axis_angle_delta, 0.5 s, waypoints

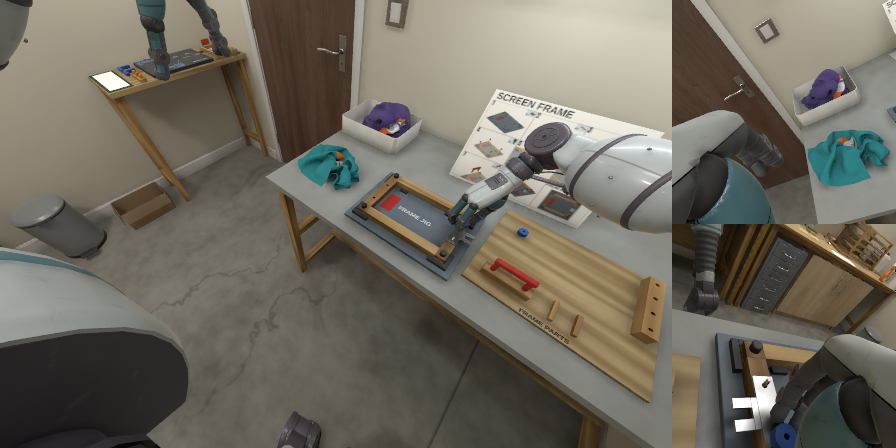R 756 -105 65, 1 3 -100, -65 76 2, 26, tips 22 35 153, 34 81 154, 9 81 154. L 541 516 445, 0 0 -100, -100 0 0, 119, tips 21 13 152, 30 -130 154, 6 -130 154. Base. Camera 198 34 599, 55 29 -78, 46 -89 0

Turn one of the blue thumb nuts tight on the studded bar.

right position: 0.3 0.2 0.0; rotation: -0.02 -0.01 1.00 65.3; gripper: 2.6; thumb: 0.0 0.1 0.0; index: 0.0 -0.1 0.0; middle: 0.0 -0.1 0.0
left position: 0.0 0.1 0.0; rotation: -0.88 -0.48 -0.02 0.1
base: 0.0 0.0 0.0
